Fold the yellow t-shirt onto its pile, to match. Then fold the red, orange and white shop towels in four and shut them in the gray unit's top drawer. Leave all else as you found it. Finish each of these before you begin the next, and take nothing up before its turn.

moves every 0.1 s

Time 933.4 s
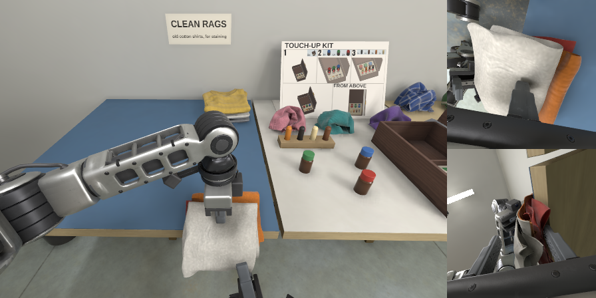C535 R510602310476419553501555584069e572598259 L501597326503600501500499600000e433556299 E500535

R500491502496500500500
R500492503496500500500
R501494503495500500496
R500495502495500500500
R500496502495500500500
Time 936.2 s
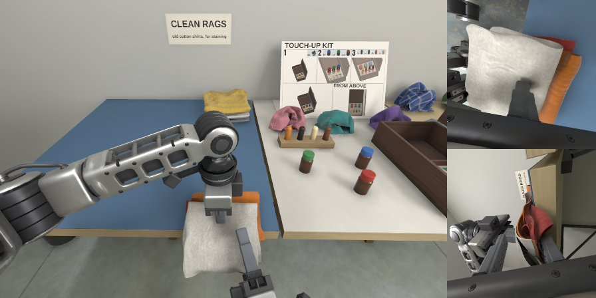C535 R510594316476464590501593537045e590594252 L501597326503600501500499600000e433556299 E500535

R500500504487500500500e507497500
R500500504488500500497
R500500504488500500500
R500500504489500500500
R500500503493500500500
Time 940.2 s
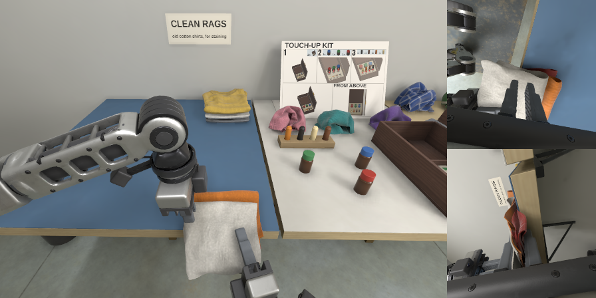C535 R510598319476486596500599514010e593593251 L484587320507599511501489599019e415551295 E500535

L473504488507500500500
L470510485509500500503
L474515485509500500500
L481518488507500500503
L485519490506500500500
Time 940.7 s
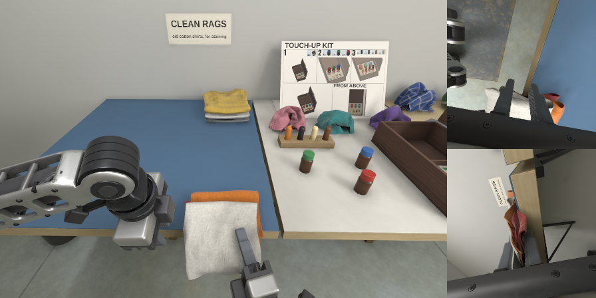C535 R510598319476486596500599514010e593593251 L471593313507597525501475597025e399554284 E500535

L486520491507500500505
L486523491509500500500
L487526492512500500504
L491524495514500500500
L495520498515500500503
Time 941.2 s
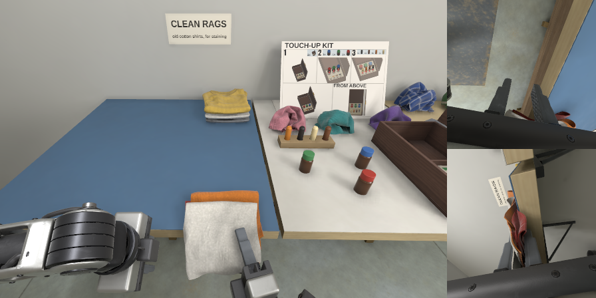C535 R510598319476487596500599514010e593593251 L465605310508589544501455590037e391558272 E500535

L497517501516500500500
L497515501516500500504
L498513500516500500500
L499511500517500500503
L499509501517500500500
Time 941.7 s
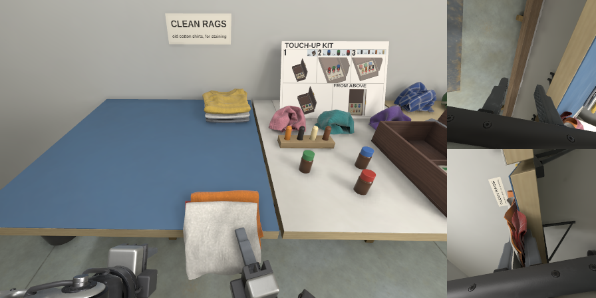C535 R510598319476487596500599514010e593593251 L464613310508572569501431573044e389565264 E500535

L499506501516500500503
L499503500516501500500
L500501500517501500503
L500499501517502499500e500505492
L500499501516502499503
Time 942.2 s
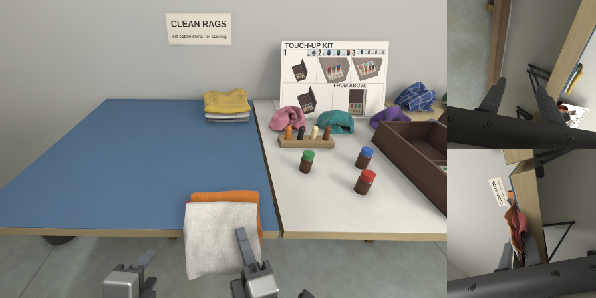C535 R510598319476487596500599514010e593593251 L464614310510549587501413549053e389570258 E500535

L500498502516502499500
L500499501516502499500
L500499502516502499500
L500498502516502500505
L500498502516502500500
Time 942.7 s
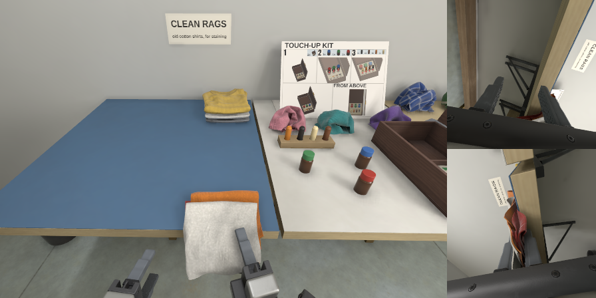C535 R510598319476487596500599514010e593593251 L464613311514522597501402522058e390574254 E500535

L500498501516502499503
L500498501516503499500
L500497502516503500503
L500496503516502500500
L501495503516502500503
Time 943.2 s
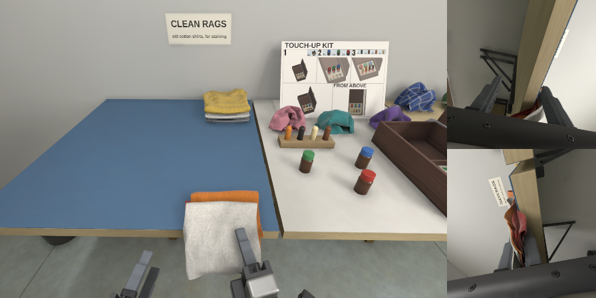C535 R510598319476487596500599514010e593593251 L464612312518492598500400492067e392578253 E500535

L501494503516502501500e508506507
L501493503515502501503
L502492504515502500500
L502493504516502500503
L502493504516502501500
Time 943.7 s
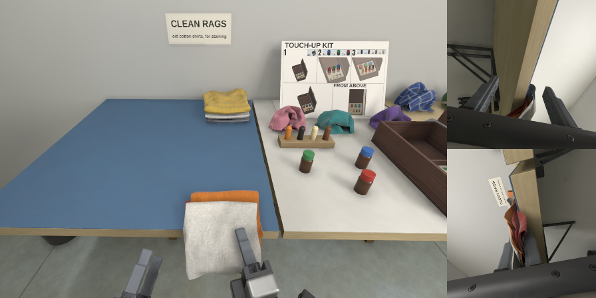C535 R510598319476487596500599514010e593593251 L465608313522465591501407464073e397581256 E500535

L502494503516502501504
L502496502516502501500
L503498501516502500504
L504500500515501500500
L505501500514500500503
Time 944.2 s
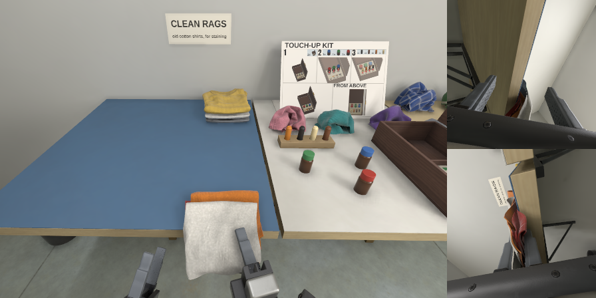C535 R510598319476487596500599514010e593593251 L467607314525440576500421438084e405586259 E500535

L505501499513500500500
L505501499512500500503
L505502500511500500500
L505502500510499500500
L505501499508500500500
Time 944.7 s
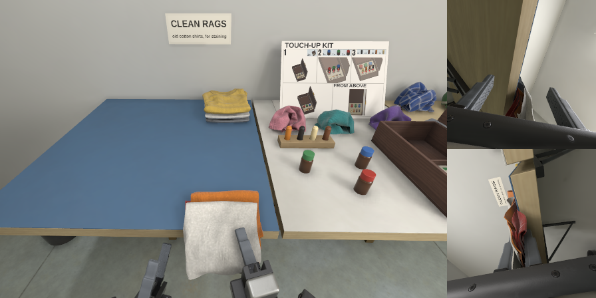C535 R510598319476487596500599514010e593593251 L469608314525426562500436423087e415591261 E500535

L504501499506500500500e512507497
hold
L501501499501500500500
hold
hold
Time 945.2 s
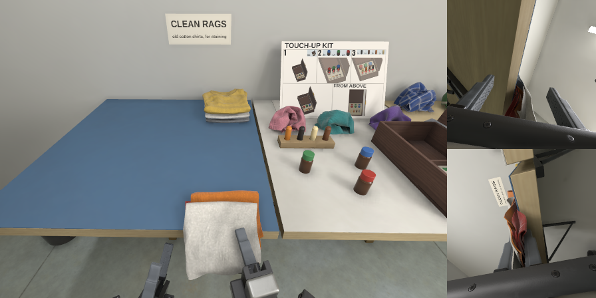C535 R510599319476486596500599514010e593593251 L470608313525423559500439420087e418593261 E500535

L501501500501500500503
L501501500503500500500
L501501500503500500500e506505496
L501500500502500500500e504505494
hold
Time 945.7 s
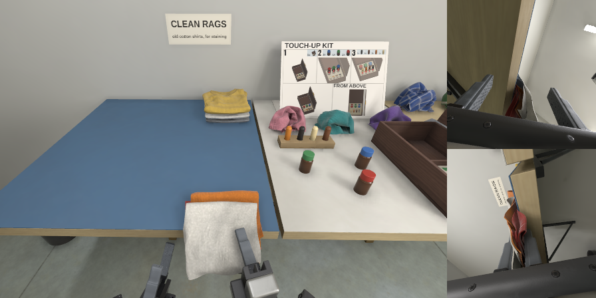C535 R510599319476487596500599514010e593593251 L471608313525421556500443418090e420594259 E500535

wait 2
L501500500
L502499499
L505498498e499502496
L507498496499500500503
L510497495498500500500
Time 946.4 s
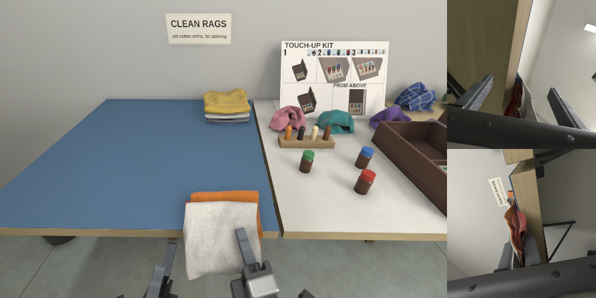C535 R510598319476487596500599514010e593593251 L473608312525421556500442419092e420595258 E500535

L513496495498500499503
L517496496
L520496498498500500500
L522497499
L523497499499500500495
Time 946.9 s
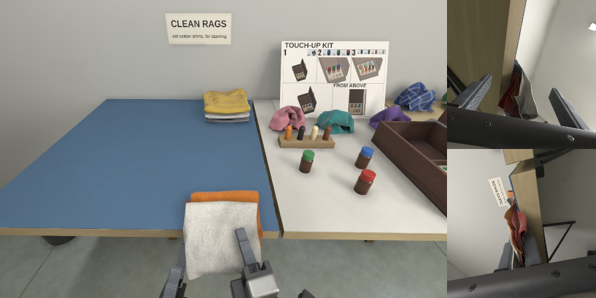C535 R510598319476486596500599514010e593593251 L482606311525423559500439421095e423596258 E500535

L524495498499500500500
L523492498499500500483
L515487499498500500500
L508482500496500500494
L502483502494500500500
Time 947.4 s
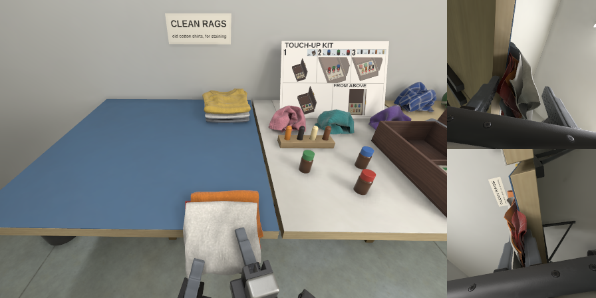C535 R510598319476486596500599514010e593593251 L491600310524425562500436423071e424597258 E500535

L501488504492500500495
L500492505491500500500
L500494505491500500497
L499496505491500500500
L500497505491500500497
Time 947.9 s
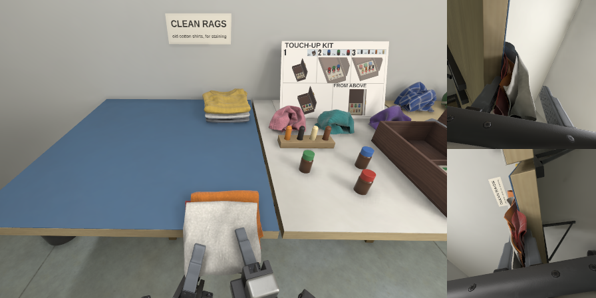C535 R510598319476486596500599514010e593593251 L491595312524436573500425434063e418595257 E500535

L500498504491500500500
L500498504491500500497
L500498504491500500500
L500498504491500500497
L500499504491500500500
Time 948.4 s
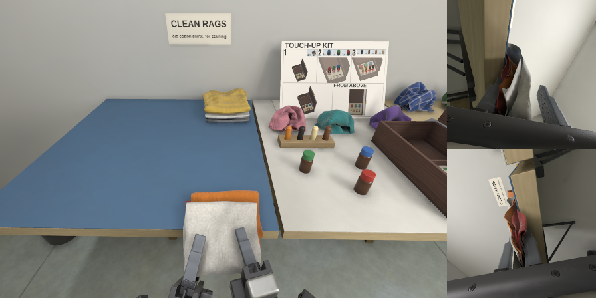C535 R510598319476486596500599514010e593593251 L492594315524449583500415448054e414593255 E500535

L500499503491500500500
L500499503491500500500
L500499503492500500496e494496501
L500500504492500500500
L500500504491500500497
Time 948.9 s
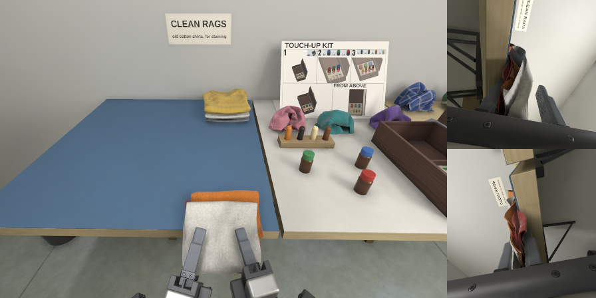C535 R510598319476487596500599514010e593593251 L491594316524463590500408462050e411592254 E500535

L500500503491500500500
L500500503491500500500
L500500503491501500500
L500500502492500500496
L500500502493500500500
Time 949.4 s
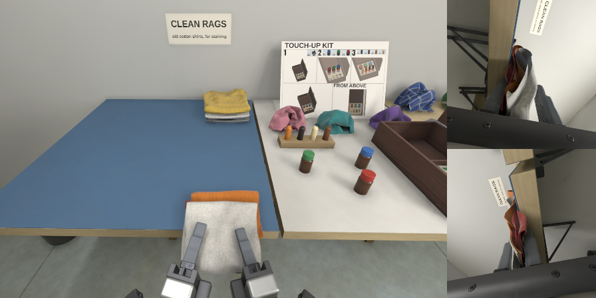C535 R510598319476486596500599514010e593593251 L491594318524478594500403478043e409591253 E500535

L500500502494500500500
L500500502496500500500
L500501501497500500500
L500500500497500500500
L500500500
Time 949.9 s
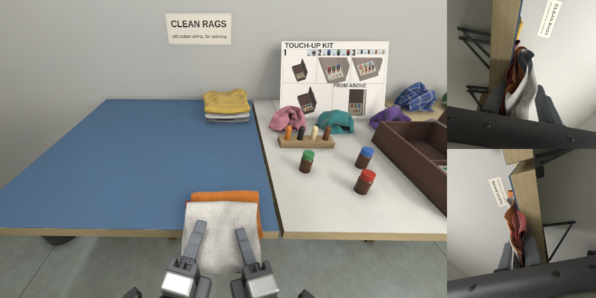C535 R510598319476486596500599514010e593593251 L491594319524486596500401486043e408591253 E500535

hold
hold
hold
hold
L500502501500500500491
L500504501500500500483
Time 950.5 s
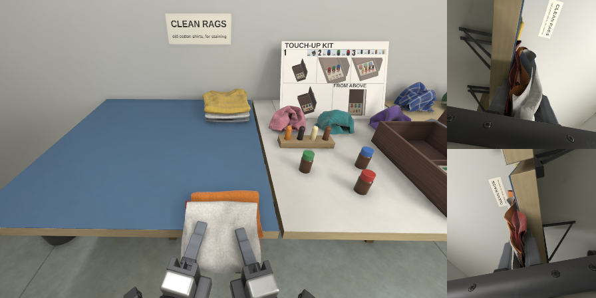C535 R510598319476487596500599514010e593593251 L492595319524487596500401486026e408591253 E500535

L500504501
L500504500500500500490
L500505501500500500490
L500505501500500500493
L500505501
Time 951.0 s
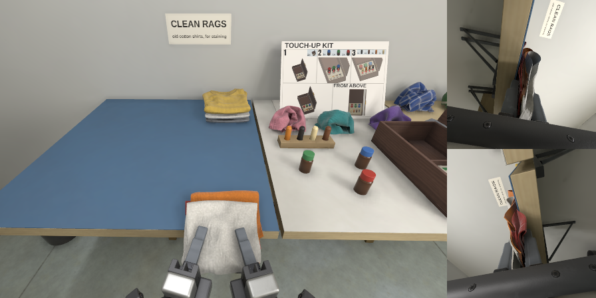C535 R510598319476487596500599514010e593593251 L491597319524486596500401486012e408591253 E500535

L500504500500500500494
L500503500500500500494
L500502500500500500495
L500501500500500500495
L500500500500500500495
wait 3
R500498500 L500498501
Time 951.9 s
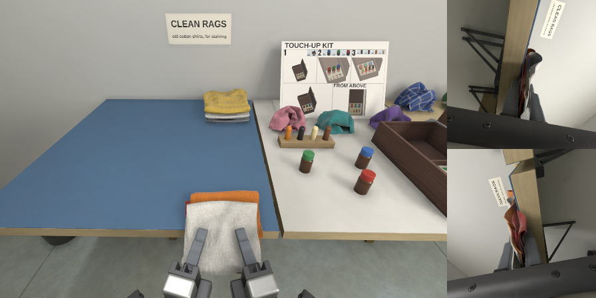C535 R510598319476486596500599514010e593593251 L492598319524486596500401486010e409592252 E500535

R500496501499500500500 L500496501499500500500
R500492502497500500500 L500492502497500500500
R500489502495500499500 L500490503495500501500
R500486503494500499500 L500487504494501501500
R500484505494500500500 L500485505493501500500
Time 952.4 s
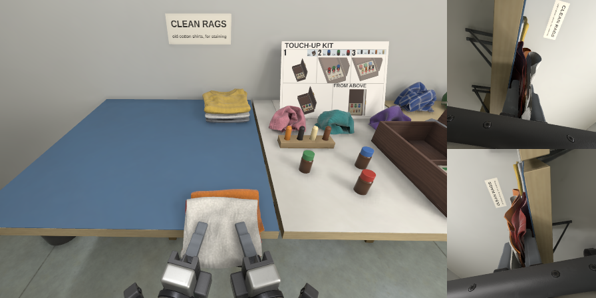C535 R510594320476493597501600507010e594592252 L492594321525493597500400493010e407590253 E500535

R500484507492500500500 L500484507492500500500
R501484510491500500500 L500484509491500500500e499494512
R501485511491500500500 L500484511491500500500
R500486512491500500500 L500486512491500500500
R500487512490500500500 L500487512490500500500
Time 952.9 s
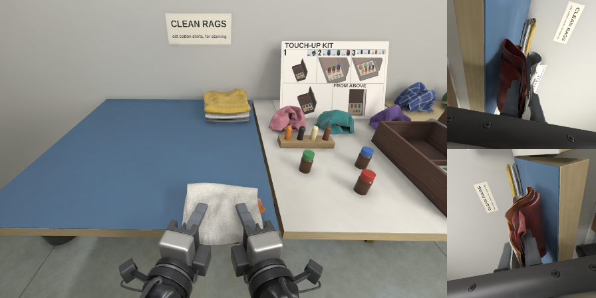C535 R510586325476508597500600492010e593590257 L492586326525508596500400508010e407588259 E500535

R500487512490500500500 L500487512490500500500
R500486511490500500500 L500487511490500500500
R500486511490500500500 L500486511490500500500
R500486510490500500500 L500486511490500500500
R500486510490500499500e494489521 L500486510490500500500
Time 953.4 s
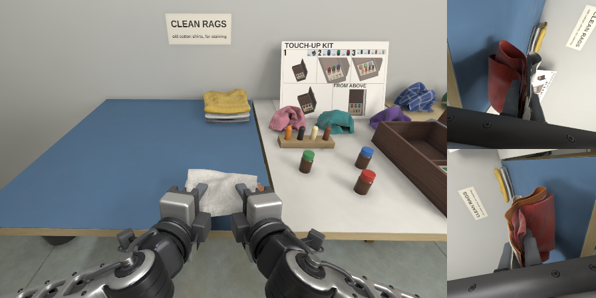C535 R510579331476525594500597474010e591587266 L492578332525525593500403526010e409584268 E500535

R500486510490500499500e493488522 L500486510490500500500
R500486511490500500500e492489520 L500486510490500500500
R500486510490500500500e491490519 L500486510490500500500
R500486509491500500500e491489519 L500486509490500500500
R500485508491500500500 L500486508491500500500
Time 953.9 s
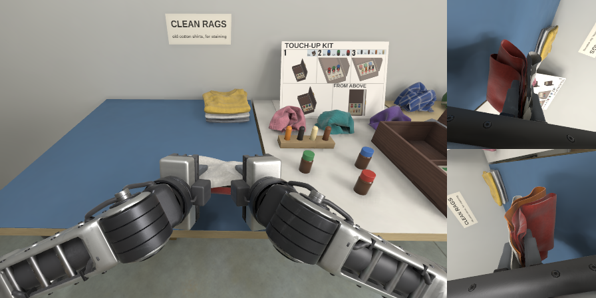C535 R510571337476541588501591457010e587581277 L492571337525542587500410543010e413578278 E500535

R500485507490500500500 L500485507491500500500
R500484505490500500500 L500484505490500500500
R500484505490500500500 L500484505490500500500
R500484505490500500500 L500484504490500500500
R500484504490500500500 L500484504490500500500
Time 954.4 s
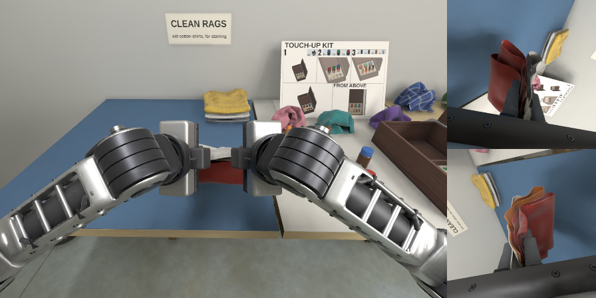C535 R510562340476556579500582442010e581574286 L492562340525556579501418558010e418571287 E500535

R500484502491500500500 L501484503491500500500
R500486502492500500500 L500486502492500500500
R500489501494500500500 L500489501494500500500
R500491501495501500500 L500491501495500500500
R500494501496500500500 L500494501496500500500
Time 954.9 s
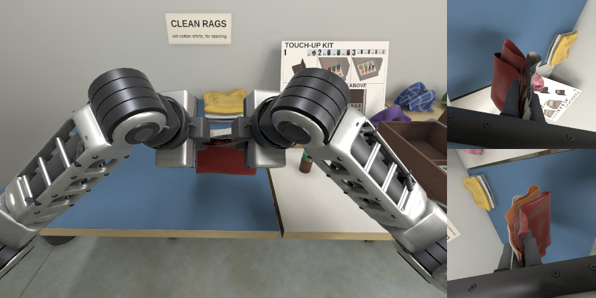C535 R510556341476566571500573432010e576568292 L492556341525566571501427568010e423565293 E500535

R500496501 L500496500
R500498500499500500500
hold
hold
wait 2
B498500500
